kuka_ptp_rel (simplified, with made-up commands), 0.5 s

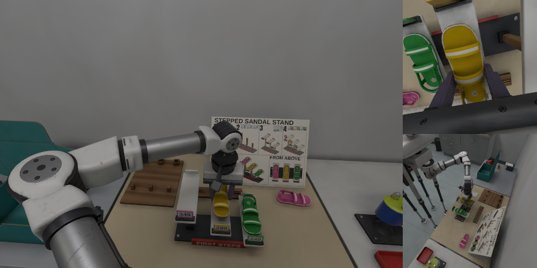R joints -53 102 89 119 78 85 118, 657 -54 173, -1 0 -100, 6 100 0, 46. Torso joints 660. Base. Camera 259 1 671, 83 1 -56, 2 -100 0

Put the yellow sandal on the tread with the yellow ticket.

PTP_REL {A1 -0.69, A2 -1.09, A3 1.54, A4 1.70, A5 2.60, A6 -1.91, A7 -0.91}
GRIP(45.1)
